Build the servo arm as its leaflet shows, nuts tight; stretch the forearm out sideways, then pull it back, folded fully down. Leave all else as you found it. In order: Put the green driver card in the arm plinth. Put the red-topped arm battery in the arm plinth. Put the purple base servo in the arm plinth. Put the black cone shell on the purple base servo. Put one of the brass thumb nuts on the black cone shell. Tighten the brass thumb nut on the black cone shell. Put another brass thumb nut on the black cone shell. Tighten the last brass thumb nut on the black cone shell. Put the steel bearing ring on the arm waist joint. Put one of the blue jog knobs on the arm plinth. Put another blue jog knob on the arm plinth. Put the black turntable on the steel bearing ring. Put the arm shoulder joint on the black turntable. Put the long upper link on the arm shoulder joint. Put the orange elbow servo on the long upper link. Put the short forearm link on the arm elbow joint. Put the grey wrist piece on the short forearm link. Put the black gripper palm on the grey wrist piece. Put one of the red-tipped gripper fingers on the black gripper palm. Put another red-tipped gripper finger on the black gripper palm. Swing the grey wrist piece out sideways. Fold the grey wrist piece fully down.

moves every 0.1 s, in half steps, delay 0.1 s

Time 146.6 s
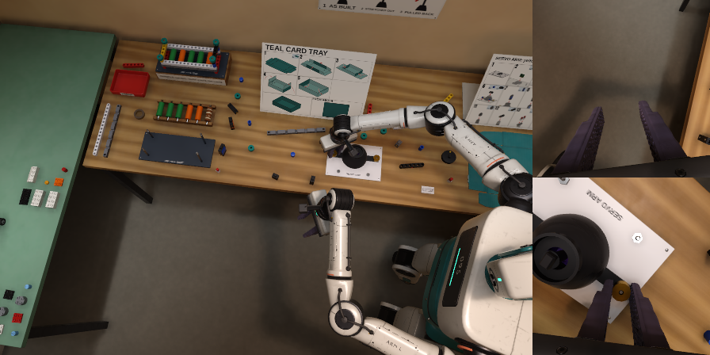C572 R552882396501600501405501469024e621786386 L517832314467594492474500597050e539777245

hold
R500500500500498500500
hold
R500500500500508500500
R500500500500530500500
R500500500500548500500
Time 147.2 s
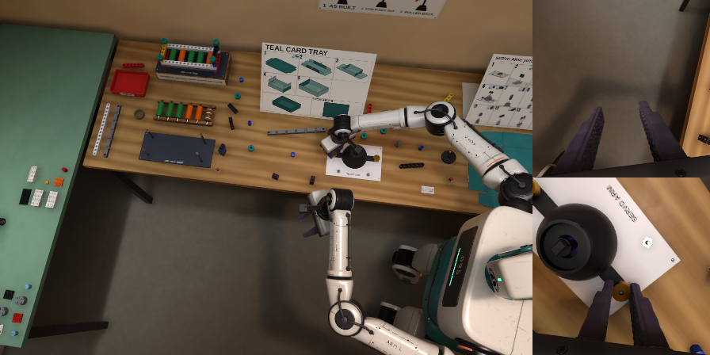C572 R552882396500600500415500447023e621786386 L517832314467594492474500597050e539777245

R500500500500556500500
R500500500500558500500
R500500500500556500500
R500500500500544500500
R500500500500524500500
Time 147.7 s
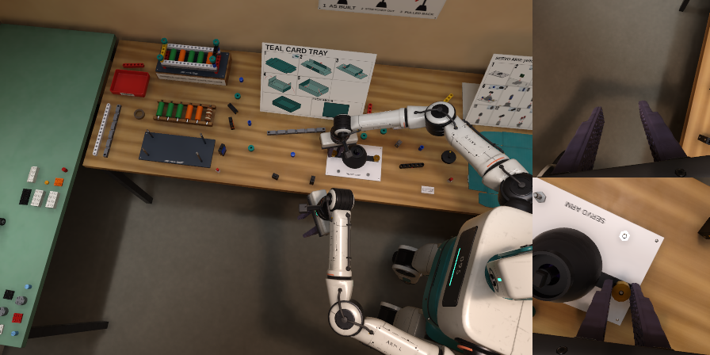C572 R552882396500600500400500492025e621787386 L517832314467594492474500597050e539777245

hold
hold
R500500500500500500500
R500500500498498499511
hold
